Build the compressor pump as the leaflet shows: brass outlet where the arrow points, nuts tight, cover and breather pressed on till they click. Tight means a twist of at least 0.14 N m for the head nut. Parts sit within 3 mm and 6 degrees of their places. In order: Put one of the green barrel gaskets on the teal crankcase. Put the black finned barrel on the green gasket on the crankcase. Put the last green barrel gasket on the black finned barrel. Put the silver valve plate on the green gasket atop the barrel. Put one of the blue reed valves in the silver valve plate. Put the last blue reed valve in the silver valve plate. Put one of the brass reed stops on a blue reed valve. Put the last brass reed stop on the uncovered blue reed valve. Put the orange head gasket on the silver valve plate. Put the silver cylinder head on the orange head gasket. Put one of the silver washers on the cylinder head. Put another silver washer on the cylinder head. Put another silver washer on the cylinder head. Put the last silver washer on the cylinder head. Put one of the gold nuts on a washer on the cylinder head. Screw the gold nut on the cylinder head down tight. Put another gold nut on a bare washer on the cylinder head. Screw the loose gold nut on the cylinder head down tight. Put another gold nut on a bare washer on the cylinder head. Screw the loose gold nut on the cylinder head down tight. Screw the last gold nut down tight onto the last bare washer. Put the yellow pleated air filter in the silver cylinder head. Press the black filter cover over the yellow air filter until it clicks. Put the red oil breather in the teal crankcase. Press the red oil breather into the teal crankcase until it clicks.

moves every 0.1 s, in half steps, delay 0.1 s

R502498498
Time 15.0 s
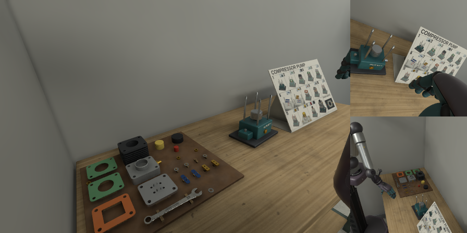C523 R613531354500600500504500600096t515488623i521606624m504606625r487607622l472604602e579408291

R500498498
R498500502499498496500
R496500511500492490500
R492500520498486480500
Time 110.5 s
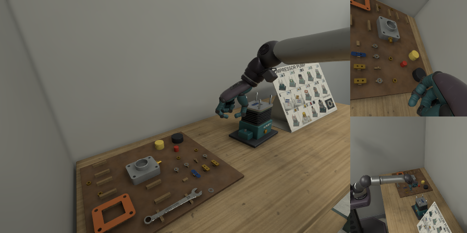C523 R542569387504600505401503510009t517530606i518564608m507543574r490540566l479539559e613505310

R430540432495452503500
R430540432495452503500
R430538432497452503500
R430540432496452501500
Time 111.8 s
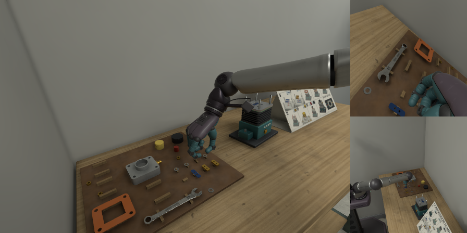C523 R514585361500600500414500449009t517530606i518564608m507543574r490540566l479539559e604516325

R481530480502500498500
R473544471503500495500
R473546471503500495500e485510514
R481546478
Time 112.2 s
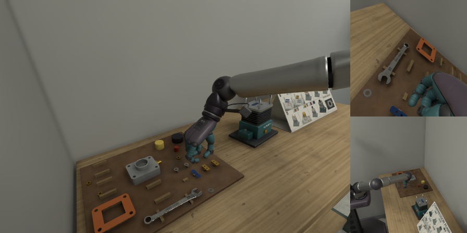C523 R512589359501600501414501449009t517530606i518564608m507543574r490540566l479539559e602516326

R488544484
R496542493
R499538496
R502532498
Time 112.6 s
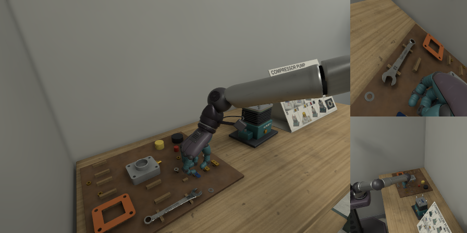C523 R509597356503600502414503449009t517530606i518564608m507543574r490540566l479539559e601519328

R500524498
R500514500
hold
hold
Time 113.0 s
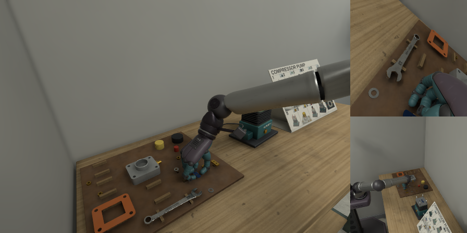C523 R509602356503600501414503449009t517530606i518564608m507543574r490540566l479539559e601521329

hold
R502498498
Rt500505500i500495500
hold
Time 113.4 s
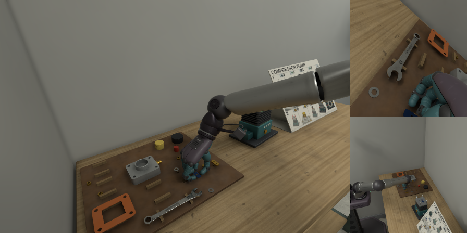C523 R509602356503600502414503449009t517530606i518564608m507543574r490540566l479539559e601521329

Ri500495500
Ri501495500
Rt500501500i501495500
Rt500498499i500499499
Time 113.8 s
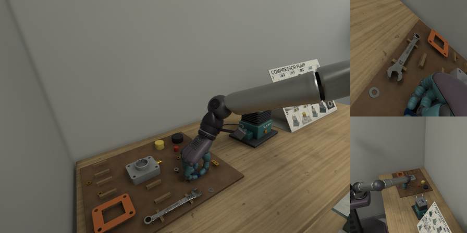C523 R509602356502600502414503449002t517534606i518559608m507543574r490540566l479539559e601521329

Rt500501498i500498498m500500499r500500498l500500499
Rt501503498m500500497r500500497l500500497
Rt501504499i501497499r500500497l501500497
R502492498m500500497r500500497
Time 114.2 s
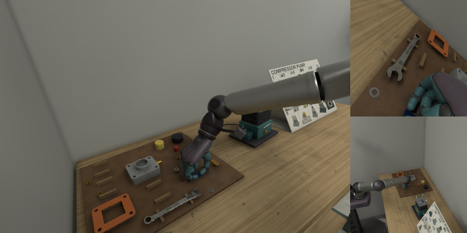C523 R509602356503600502414503449002t518533606i518558607m507544572r490540564l479539558e601521329

R502484498i501496498m500500497r500500497l501501498
R500474498t500504498m500500497r500500497l500500498
R500472498i500496498m500500497r500500497l500500498
hold
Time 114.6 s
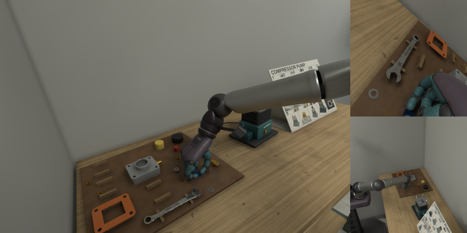C523 R509600356502600502414503449002t518534606i519557608m507544568r490540561l479540555e601520329

Rm500500497r500501498l500501498
R502496500
hold
Rm500501499r499501499l500501500
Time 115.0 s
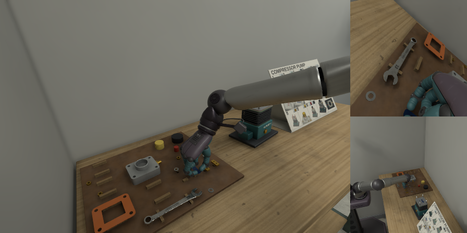C523 R509598356503600502414503449002t518534606i518557608m507544565r490541558l479540553e601519328

R502498500
R520482514500512500500
R540462532500526500500
R563442552500538500500
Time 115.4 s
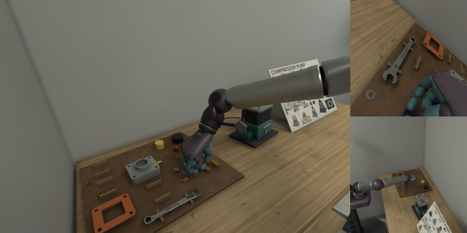C523 R511596357503600501413503451002t518534606i518557608m507545564r490542558l478541552e601518328

R573434560500544500500
R577432563500546500500
R577432563500548498500
R578430565500548498500
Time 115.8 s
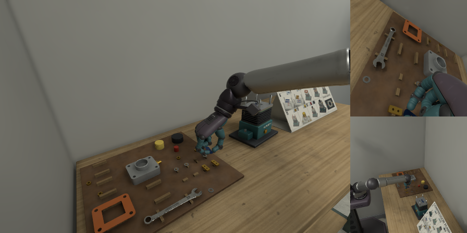C523 R524584369503600500402503479002t518534606i518557608m507545564r490542558l478541552e609510318

R578430565500548498500
R578430565502548500500e519472457
R577432563502548500500
R577432563500548500500
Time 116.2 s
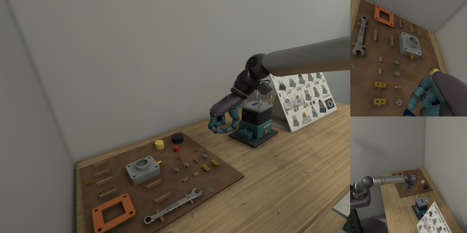C523 R538572380503600500400503507002t518534606i518557608m507545564r490542558l478541552e613505310

R577432563500548500500
R577438563500548500500
R578444565502548500500
R578454565500548500500
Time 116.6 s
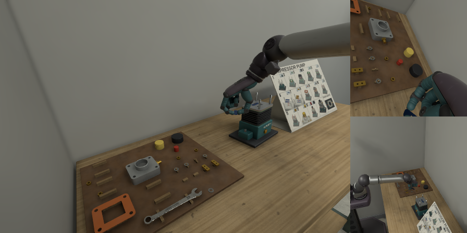C523 R549563389503600499405503531002t518534606i518557608m507545564r490542558l478541552e613502306

R578462565500548498500
R577470563500548498500
R577478563502546498500
R577486563502546500500
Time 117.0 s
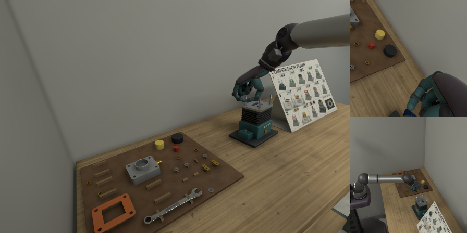C523 R563557401503600497418504557002t518534606i518557608m507545564r490542558l478541552e611500305

R577494563502546500500
R573500560500546500500
R565502555500542500500
R545502537500528500500e499512515
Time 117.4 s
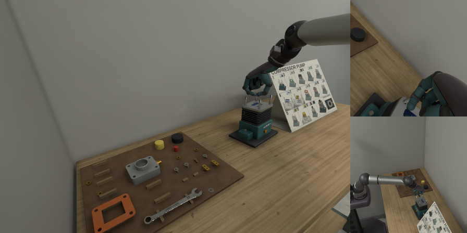C523 R576556411502600496436504577002t518534606i518557608m507545564r490542558l478541552e610500307

R525500519502514500500
hold
R502498498502502498500
hold
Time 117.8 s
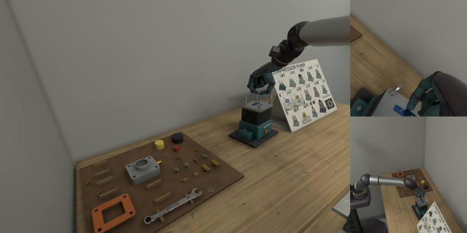C523 R580556415502600497443504582002t518534606i518557608m507545564r490542558l478541552e610502309

hold
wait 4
R497498497
hold
hold
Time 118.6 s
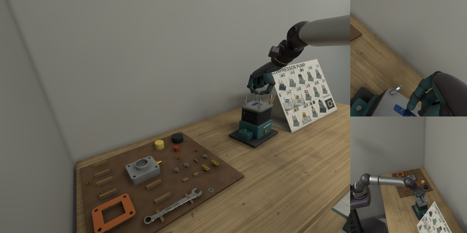C523 R580556415502600497444504583002t518534606i518557608m507545564r490542558l478541552e609501308

hold
R500512498498494498500
R502526498497490497500
R502542498
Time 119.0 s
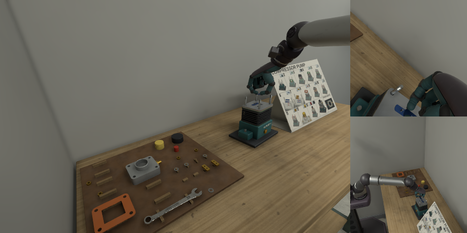C523 R580558415503600496442505581002t518534606i518557608m507545564r490542558l478541552e610502309

R502546498
R501544496
R499536496
R500528498
